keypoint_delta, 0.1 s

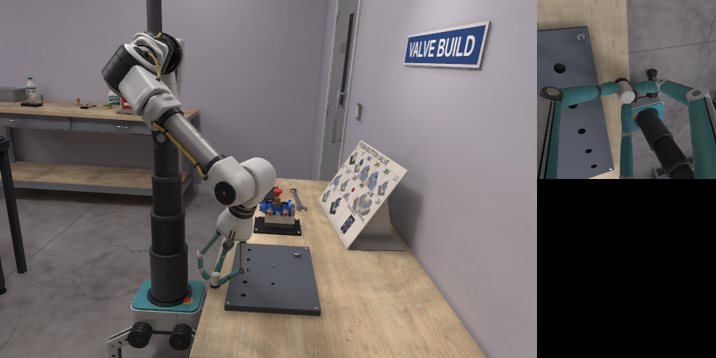R -98 512 793, -28 94 20, -77 -34 54, 26, tips 0 -19 199, 17 10 199, -17 10 200. Base. Camera 1431, 2 31 95, 100 -6 0

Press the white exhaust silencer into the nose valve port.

R500500500493497505508503495t500505500i496497500m505497500 B500500500
